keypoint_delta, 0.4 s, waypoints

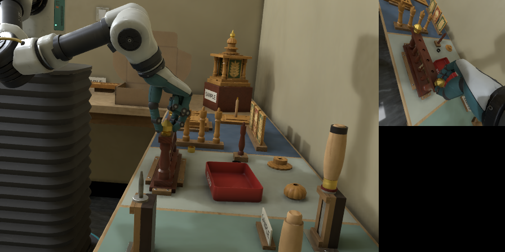R -39 187 773, 0 100 0, 78 0 62, 20, tips 16 29 124, 24 65 125, 6 64 125, -10 42 56, -22 42 51. Base. Camera 1117, 2 23 97, 100 -7 0

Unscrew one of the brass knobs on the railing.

R501500500523500501479499501t500501500i500500499m500500499r500501500l501499501 B500500500
